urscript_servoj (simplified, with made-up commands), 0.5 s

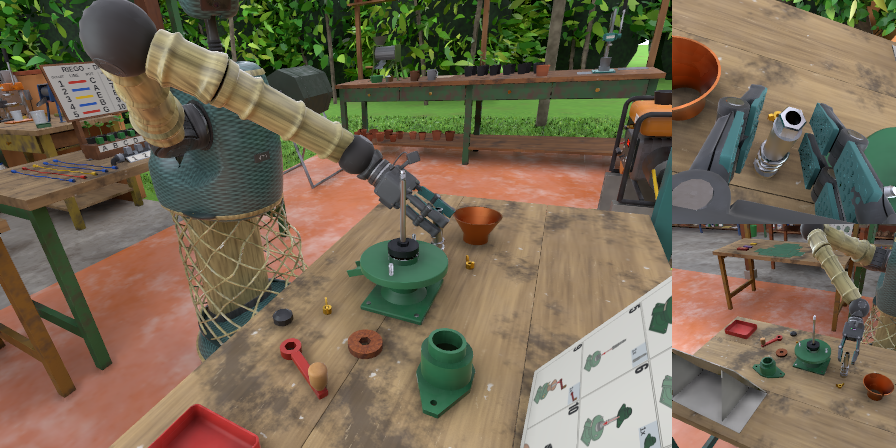R joints 122 28 46 113 -145 -45 -74, 851 -40 105, 80 19 -57, 23 -97 0, 42. Torso joints 505. Base. Camera 1207 -730 453, -63 66 -41, 74 66 -8
servoj([2.1242, 0.4927, 0.7986, 1.9747, -2.5274, -0.7776, -1.2857])
rq_move(159)
set_torso([0.505])
set_base([0.000, 0.000, 0.0000])

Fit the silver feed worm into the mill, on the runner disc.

servoj([2.1192, 0.4977, 0.8061, 1.9746, -2.5237, -0.7809, -1.2950])
rq_move(227)
set_base([0.000, 0.000, 0.0003])
